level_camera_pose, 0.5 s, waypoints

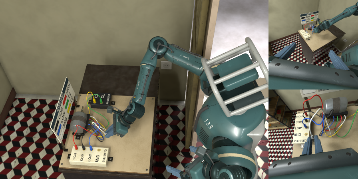R -191 1293 859, -66 75 -6, -6 2 100, 10. L 108 1026 569, -62 52 59, 73 11 67, 110. Base. Camera 1398, -4 75 66, 100 5 0
R452823465434575494494502600010 L527756392438552559573511567110 B500500500

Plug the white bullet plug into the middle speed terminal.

R443829456413549491488499599000
